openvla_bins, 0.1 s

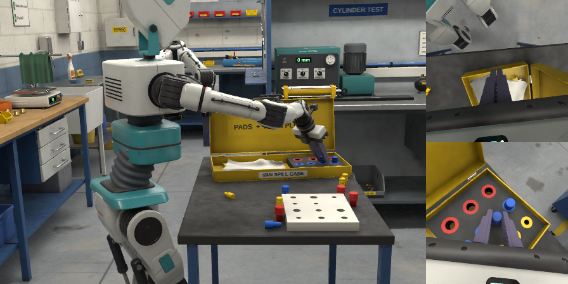R 433 63 2035, 47 70 53, 64 15 -76, 22. L -25 4 2017, 3 98 22, 1 -22 98, 3. Base. Camera 576, -3 -97 -22

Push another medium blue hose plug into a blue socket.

128 130 128 128 128 128 1 128 128 128 128 128 128 13 128 128 128
